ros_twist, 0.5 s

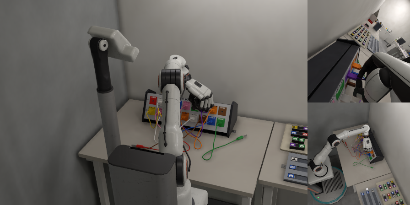R 693 68 125, -8 1 -100, -5 -100 0, 0, tips 24 57 153, 26 76 156, 9 62 96, -14 57 86, -30 57 77. Base. Camera -959 -418 1178, 79 36 -50, 38 -92 -7

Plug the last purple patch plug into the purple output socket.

twist: {linear: {x: -0.012, y: -0.006, z: 0.007}, angular: {x: 0.00, y: 0.00, z: 0.00}}
gripper: {position: 0.000}
thumb: {thumb_x: 0.000, thumb_y: 0.000, thumb_z: 0.000}
index: {index_x: 0.000, index_y: 0.000, index_z: 0.000}
middle: {middle_x: 0.000, middle_y: 0.004, middle_z: -0.010}
ring: {ring_x: -0.002, ring_y: 0.003, ring_z: -0.008}
little: {little_x: -0.002, little_y: 0.003, little_z: -0.008}
cmd_vel: {linear: {x: 0.002, y: 0.001}, angular: {z: 0.001}}
